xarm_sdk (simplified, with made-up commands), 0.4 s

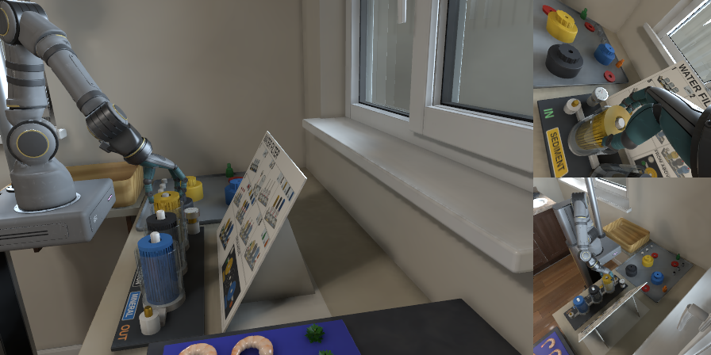R 360 -104 148, 0 0 -100, 86 50 0, 52, tips 13 6 105, 18 70 105, 3 71 105. Base. Camera 484 -1009 449, 12 95 -29, 99 -14 -5
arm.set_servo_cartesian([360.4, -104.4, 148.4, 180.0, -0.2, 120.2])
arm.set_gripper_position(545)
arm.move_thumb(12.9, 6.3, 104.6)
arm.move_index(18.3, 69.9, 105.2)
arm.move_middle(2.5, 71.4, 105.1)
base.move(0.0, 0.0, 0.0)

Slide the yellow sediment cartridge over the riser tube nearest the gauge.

arm.set_servo_cartesian([361.1, -104.9, 138.7, 179.9, 0.0, 120.1])
arm.set_gripper_position(449)
arm.move_thumb(12.9, 9.3, 104.6)
arm.move_index(17.8, 67.9, 105.2)
arm.move_middle(3.0, 70.4, 105.1)
